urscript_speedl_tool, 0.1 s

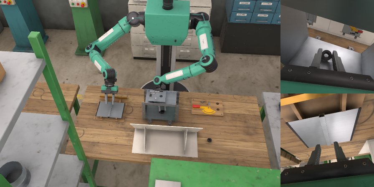R -270 1488 1255, -6 86 -50, 99 0 -13, 36. L 100 1528 1210, 7 49 -87, -100 0 -8, 28. Base. Camera 1579, -3 75 67, 100 4 0

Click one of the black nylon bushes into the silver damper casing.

speedl(in_tool([-0.002, 0.000, 0.005, 0.00, 0.00, 0.00]), a=5) # right
rq_move(171) # right
speedl(in_tool([0.008, 0.000, -0.002, 0.00, 0.00, 0.00]), a=5) # left
rq_move(156) # left
set_base([0.000, 0.000, 0.00])
